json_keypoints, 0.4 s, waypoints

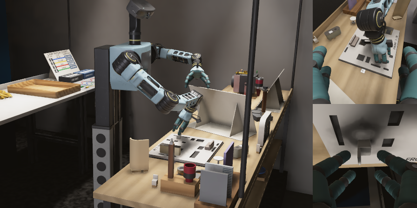R 289 81 31, -41 2 -91, -14 -99 5, 39, tips 18 -29 131, 19 26 131, -19 24 130, -19 -24 130. L 364 243 274, 16 -84 -53, -98 -19 0, 112, tips 19 66 131, 19 -66 131, -19 -66 131, -19 66 131. Base. Camera 680 -2048 743, -23 94 -25, 97 24 2
{"right": {"points": [338.1, 79.0, 140.6, 293.0, 110.1, 29.9, 284.7, 51.8, 32.6], "thumb": [18.3, -29.0, 131.3], "index": [18.6, 26.2, 130.8], "middle": [-18.6, 24.0, 130.5], "ring": [-18.6, -23.6, 130.4]}, "left": {"points": [345.3, 343.5, 337.1, 299.5, 231.1, 273.9, 428.9, 255.5, 273.9], "thumb": [18.6, 66.1, 131.0], "index": [18.6, -66.1, 131.0], "middle": [-18.6, -66.1, 131.0], "ring": [-18.6, 66.1, 131.0]}, "base": [0.0, 0.0, 0.000]}

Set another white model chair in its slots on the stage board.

{"right": {"points": [386.2, 1.1, 192.9, 370.7, 25.7, 73.0, 338.3, -21.0, 81.4], "thumb": [18.3, -26.9, 131.0], "middle": [-18.6, 26.0, 131.5], "ring": [-18.6, -25.7, 130.6]}, "left": {"points": [345.2, 343.2, 337.3, 299.5, 230.8, 273.8, 428.9, 255.3, 273.9]}}
